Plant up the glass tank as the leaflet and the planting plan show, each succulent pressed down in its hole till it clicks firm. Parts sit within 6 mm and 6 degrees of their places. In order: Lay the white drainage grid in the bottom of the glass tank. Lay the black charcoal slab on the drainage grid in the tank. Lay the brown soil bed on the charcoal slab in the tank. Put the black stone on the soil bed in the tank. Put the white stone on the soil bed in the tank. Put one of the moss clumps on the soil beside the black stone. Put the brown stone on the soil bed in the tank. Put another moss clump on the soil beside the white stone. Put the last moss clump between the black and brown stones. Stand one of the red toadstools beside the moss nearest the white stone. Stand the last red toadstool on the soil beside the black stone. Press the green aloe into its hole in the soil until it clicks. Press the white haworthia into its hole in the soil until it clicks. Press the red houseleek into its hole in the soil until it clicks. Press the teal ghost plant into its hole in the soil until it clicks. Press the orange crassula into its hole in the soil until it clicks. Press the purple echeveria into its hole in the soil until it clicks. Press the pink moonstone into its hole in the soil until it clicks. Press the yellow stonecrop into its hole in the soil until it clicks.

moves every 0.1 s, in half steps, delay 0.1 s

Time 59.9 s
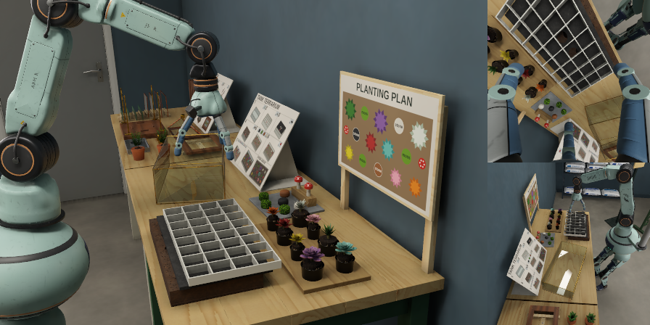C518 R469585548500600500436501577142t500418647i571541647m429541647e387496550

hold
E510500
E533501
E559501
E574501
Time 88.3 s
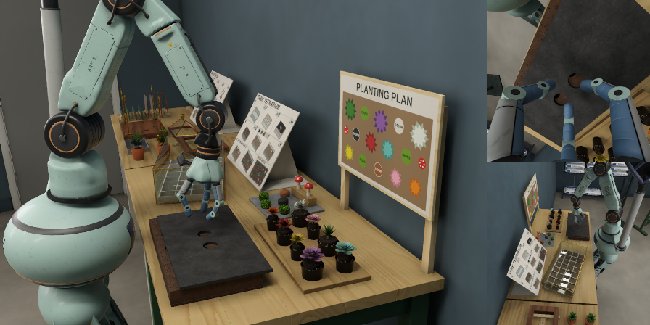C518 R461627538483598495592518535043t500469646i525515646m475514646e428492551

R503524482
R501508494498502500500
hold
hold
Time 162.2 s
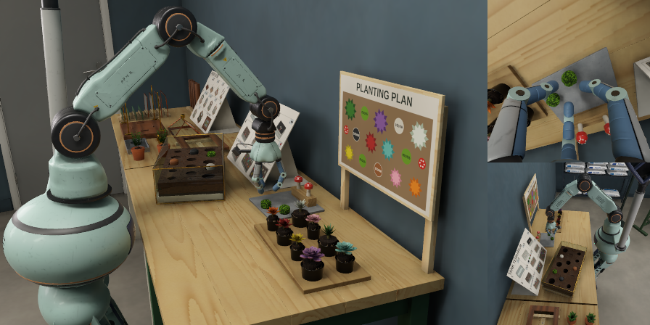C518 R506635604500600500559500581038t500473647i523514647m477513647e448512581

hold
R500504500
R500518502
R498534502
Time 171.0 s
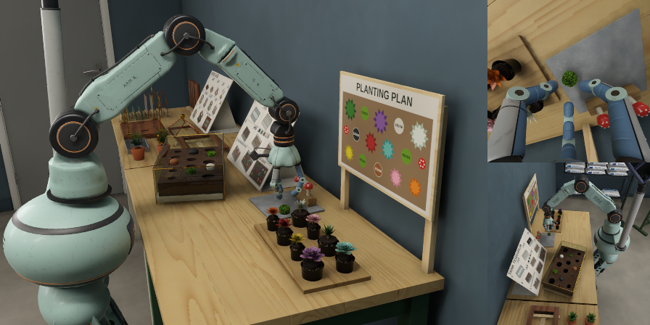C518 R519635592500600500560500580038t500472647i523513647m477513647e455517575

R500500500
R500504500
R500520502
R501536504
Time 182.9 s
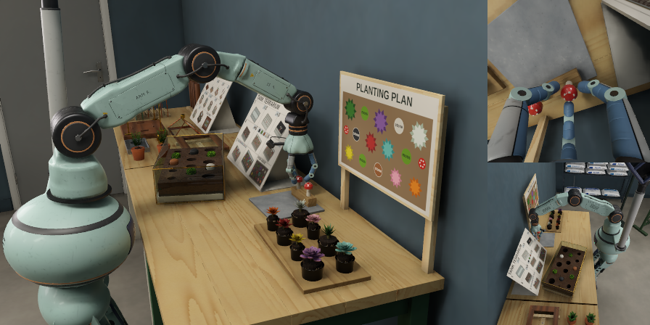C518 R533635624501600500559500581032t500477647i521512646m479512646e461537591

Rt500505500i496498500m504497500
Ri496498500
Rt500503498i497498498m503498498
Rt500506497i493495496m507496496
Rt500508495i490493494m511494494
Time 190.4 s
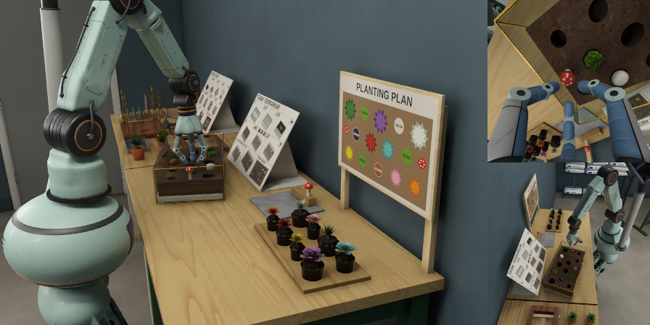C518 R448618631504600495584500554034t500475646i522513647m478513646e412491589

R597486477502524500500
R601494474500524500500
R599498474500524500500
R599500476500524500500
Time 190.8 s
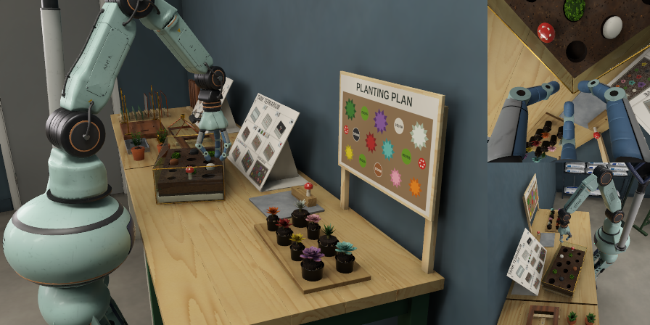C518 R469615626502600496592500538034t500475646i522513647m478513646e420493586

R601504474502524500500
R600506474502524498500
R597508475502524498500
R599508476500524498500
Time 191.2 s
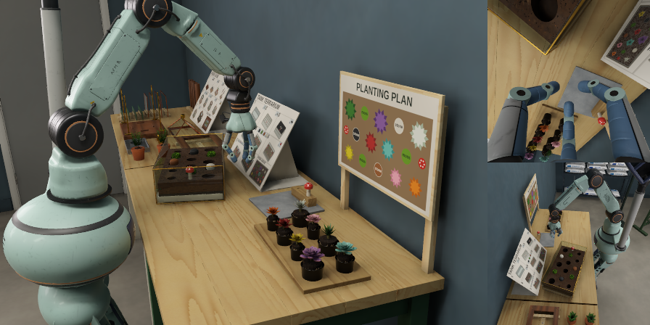C518 R491616620500600497598500520034t500475646i522513647m478513646e432499586

R599510474500524498500t500499501
R599512474502524498500
R597516475502524498500t500499500m499500500
R597518475502524498500
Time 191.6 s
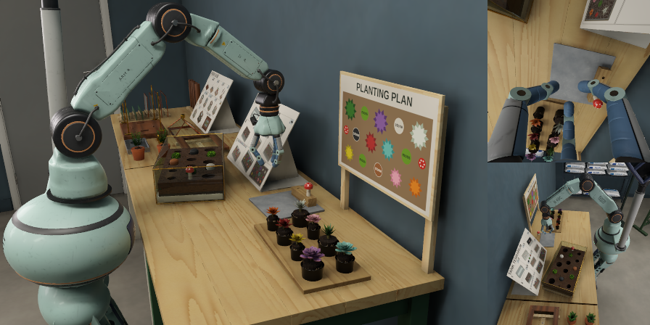C518 R512618615500600498600501502035t500474647i522513647m478513646e444509585

R597518475502524498500
R593520477500522498500
R580522481501520496500
R559522485501516496500
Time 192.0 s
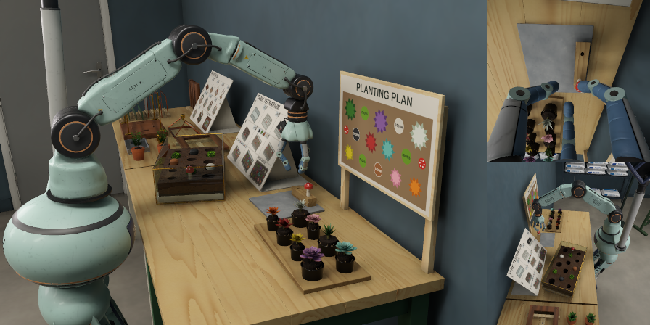C518 R533622610500600499599500485036t500474646i522513647m477513646e457524583

R534518491500510498500
hold
hold
R500498500
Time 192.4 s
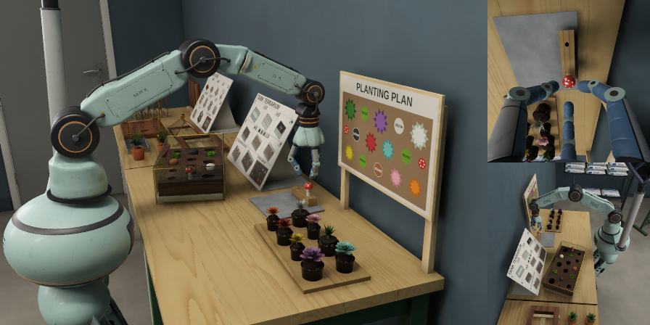C518 R539625608500600500598500478036t500474646i522513647m477513646e462533582

hold
R502508500
R502520500
R500532500
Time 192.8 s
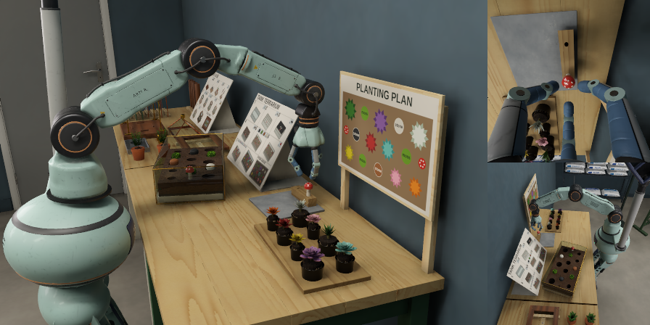C518 R539626608501600500598499479036t500474646i522513647m477513646e462533582

R500534500
R500534500
R500530500
R500522500
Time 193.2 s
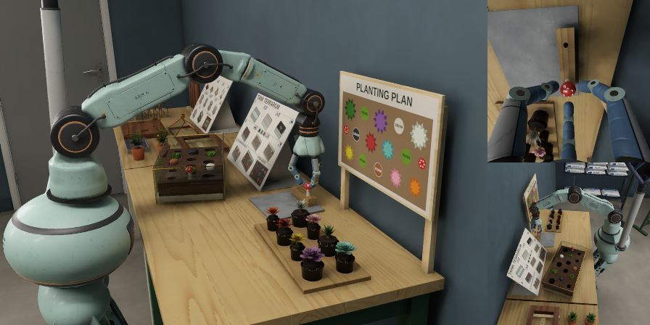C518 R539633608500600499598499479036t500474646i522513647m477513646e464536583

R500510500
hold
Rt500504500i495498500m503498500
Rt500505500m504498500
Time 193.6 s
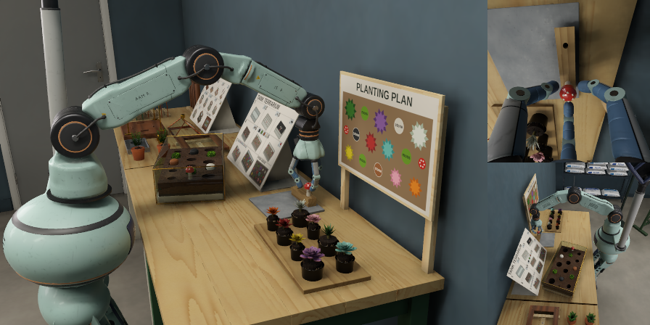C518 R539635608501600500598499479036t500474646i522513647m477513646e465538583

Ri495497500
Rt500505500i496497500m504498500
Rt500504500m504498500
Rt500499500i499499499
Rt500503498i495497497m504498498
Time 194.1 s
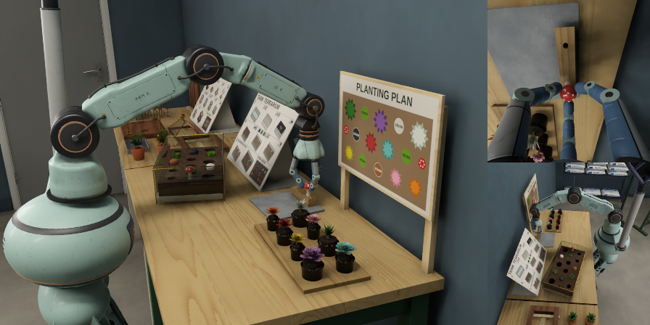C518 R539635608501600500598499479025t500480647i517510647m481511647e464537583

R500502500t500506497i490495495m507496496
Rt500507497i491495496
hold
hold
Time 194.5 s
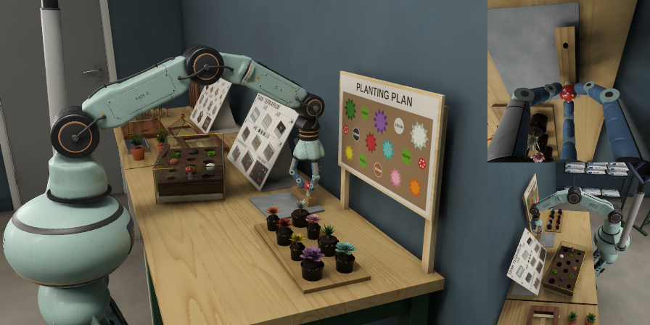C518 R539635608501600500598499479023t500480646i516509646m482510646e465538583

R500478500
R500456500t500506498m507496497
R495440505502502500500
R486434514i491495496
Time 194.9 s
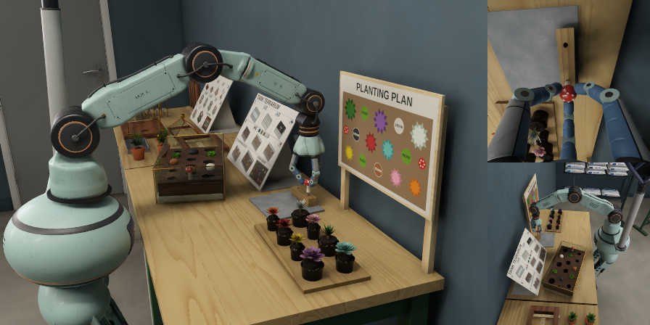C518 R539631608501600500598499479023t500480646i516509646m482510646e464535583

R468430533500504500500t500507497
R453432551500506500500m508495496
R441440565502506502500
R434454570502506502500t500507497i490494495m509495496
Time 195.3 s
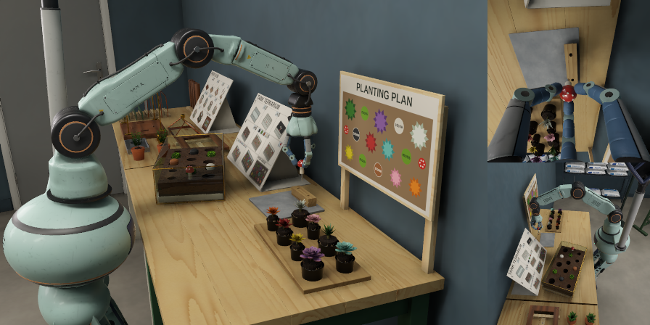C518 R533616615501600500597499476023t500480646i516509646m482510646e457525585

R434464572502506502500t500508497m509494496
R431468576502506502500
R429474576502506502500
R429480578502506502500
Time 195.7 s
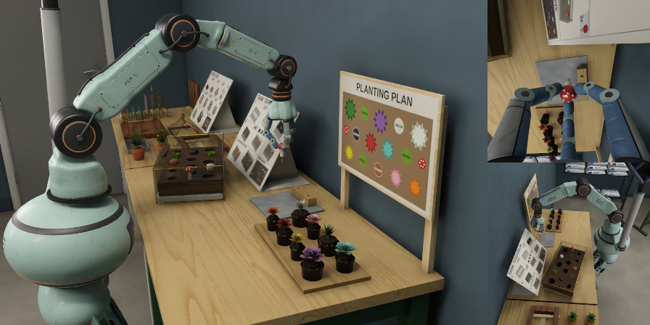C518 R518608631500600502596500471023t500480646i516509646m482510646e448515590

R429482578502506502500
R429484578502506502500
R427488577502506502500
R429490578502506500500
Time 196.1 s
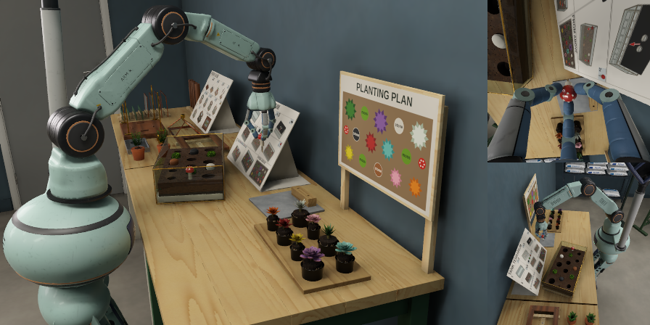C518 R503604647500600503594501467023t500480646i516509646m482510646e439511596

R429492578502506500500
R428496580502506502500
R426498579502506502500
R429500578502506500500
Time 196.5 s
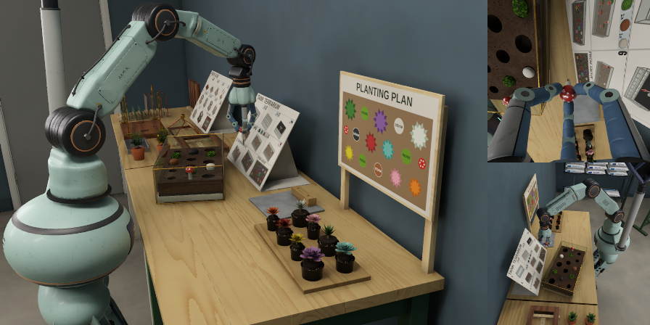C518 R487602664499600504593502463023t500480646i516509646m482510646e432509603

R429502578502506500500
R426504579502506502500
R429506578502504502500
R427508577502506500500
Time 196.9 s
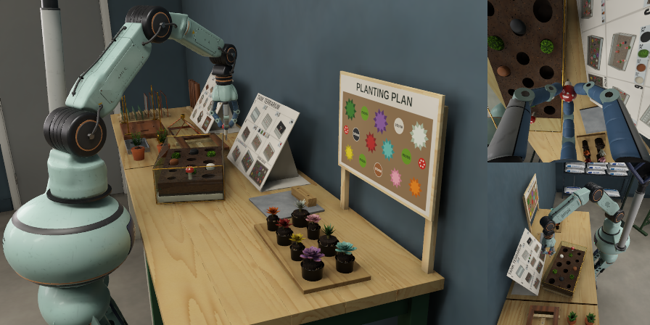C518 R471602681499600504591503458023t500480646i516509646m482510646e426511611

R429510578502506500500
R429516578502506500500
R431520576504506501500
R431524574504506501500m510495495
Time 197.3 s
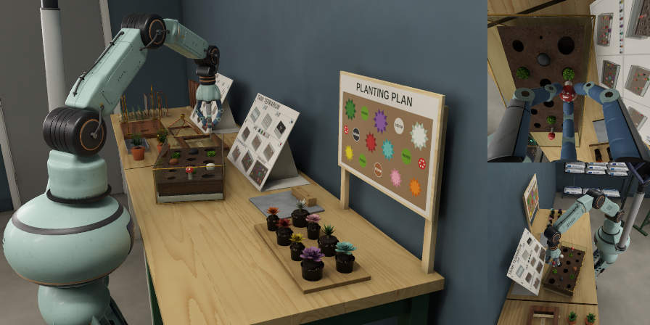C518 R455605698499600505589503454023t500480646i516509646m482510646e420517621

R434534570502504502500
R441544563502504502500
R461544542502504500500
R478538523502504500500
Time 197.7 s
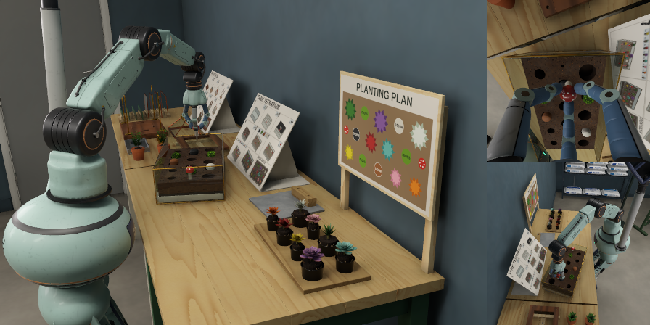C518 R441612713498600506587505451023t500480646i516509646m483510646e414526631

R491524509502502500500
hold
hold
hold
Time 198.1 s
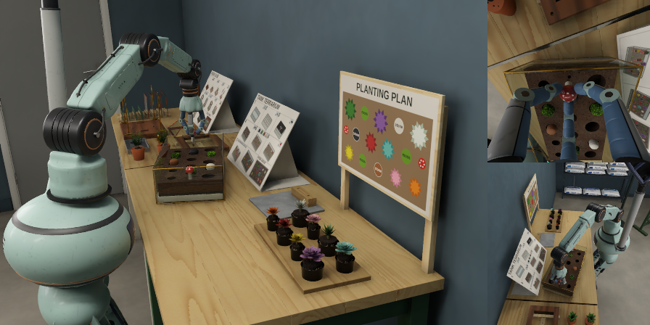C518 R438617716498600507586505450023t500480646i516509646m483510646e413530634

hold
R502504500
R502510502502500500500
R502512502
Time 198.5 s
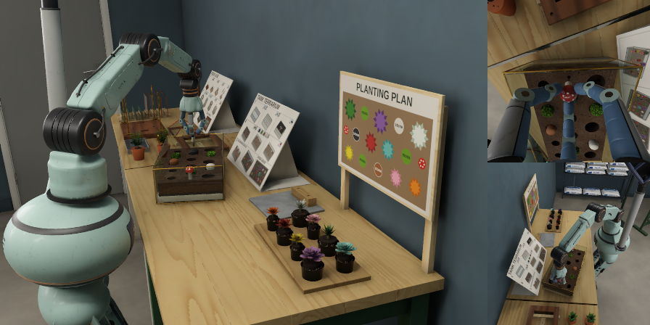C518 R438618717498600507586505450023t500480646i516509646m483510646e413530634

R502510500
R500510500
R500512500
R500512500
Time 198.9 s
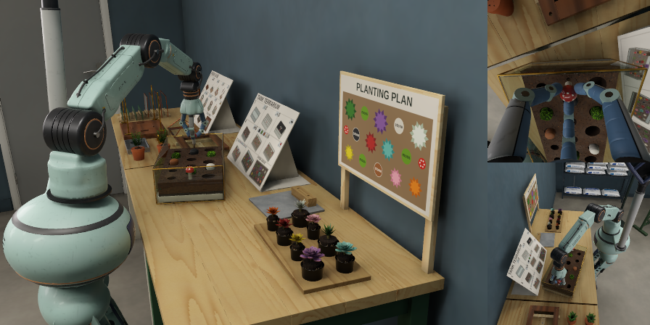C518 R438620717498600508586506450023t500480646i516509646m483510646e414531634

R500512500
R500512500
R500512500
R500512500
